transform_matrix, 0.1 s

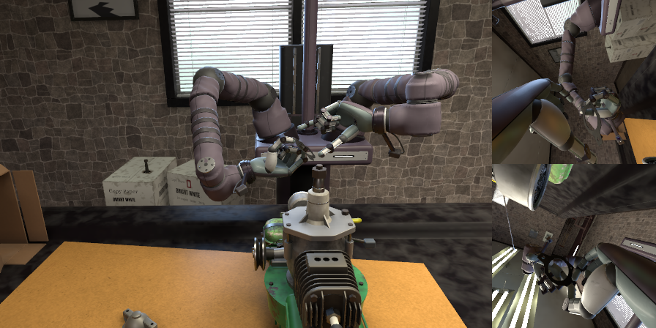R 609 -105 1068, 5 58 81, -33 78 -53, 1, tips 17 29 122, 17 53 123, 7 36 68, -9 36 59, -23 34 53. L 644 -75 1076, 19 -91 -36, 89 31 -32, 72, tips 15 19 139, 15 -103 141, 7 -35 80, -9 -32 70, -22 -32 63. Camera 1528 -204 1316, -95 -4 -32, -3 100 -3
right matrix: 0.943 -0.330 0.049 0.609 0.242 0.778 0.580 -0.105 -0.229 -0.535 0.813 1.068; gripper: 0.001; thumb: 0.017 0.029 0.122; index: 0.017 0.053 0.123; middle: 0.007 0.036 0.068; ring: -0.009 0.036 0.059; little: -0.023 0.034 0.053
left matrix: -0.405 0.894 0.190 0.644 0.265 0.313 -0.912 -0.075 -0.875 -0.319 -0.363 1.076; gripper: 0.072; thumb: 0.015 0.019 0.139; index: 0.015 -0.103 0.141; middle: 0.007 -0.035 0.080; ring: -0.009 -0.032 0.070; little: -0.022 -0.032 0.063

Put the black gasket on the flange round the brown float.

right gripper: 0.000; thumb: 0.016 0.031 0.120; index: 0.018 0.050 0.121; ring: -0.009 0.035 0.060; little: -0.023 0.034 0.054
left matrix: -0.412 0.892 0.186 0.643 0.270 0.315 -0.910 -0.082 -0.870 -0.324 -0.370 1.067; gripper: 0.073; index: 0.015 -0.102 0.141; little: -0.022 -0.031 0.063
